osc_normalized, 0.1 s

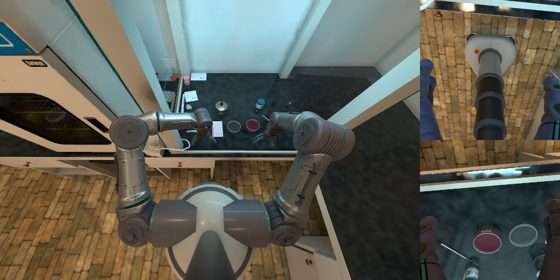R 351 -263 232, 0 0 -100, 0 100 0, 83, tips 0 -50 96, 8 49 97, -8 49 97. L 325 28 271, 0 0 -100, 0 -100 0, 83, tips 0 50 96, 8 -49 97, -8 -49 97. Camera 44 0 839, 46 0 -89, 0 -100 0

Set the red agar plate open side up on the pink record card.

[0.000, 0.000, 0.000, 0.000, 0.000, 0.000, -1.00, 0.000, 0.000, 0.000, 0.000, 0.000, 0.000, 0.000, 0.000, 0.000, 0.001, -0.001, -0.054, 0.000, 0.000, 0.000, -1.00, 0.000, 0.000, 0.000, 0.000, 0.000, 0.000, 0.000, 0.000, 0.000]
